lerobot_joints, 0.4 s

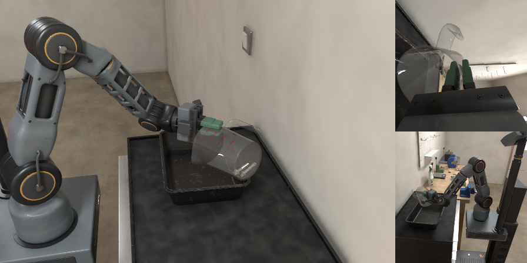R joints -27 15 129 -115 72 50, 525 57 189, 85 -53 0, 8 12 99, 10. Torso joints 541. Camera 323 -726 662, 16 84 -51, 98 -19 0
{"j1.pos": -27.3, "j2.pos": 14.8, "j3.pos": 128.8, "j4.pos": -115.3, "j5.pos": 72.4, "j6.pos": 49.6, "grip.pos": 10, "t1.pos": 541.4}

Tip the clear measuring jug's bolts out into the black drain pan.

{"j1.pos": -31.1, "j2.pos": 18.4, "j3.pos": 131.9, "j4.pos": -121.4, "j5.pos": 81.9, "j6.pos": 46.6, "grip.pos": 0, "t1.pos": 541.5}
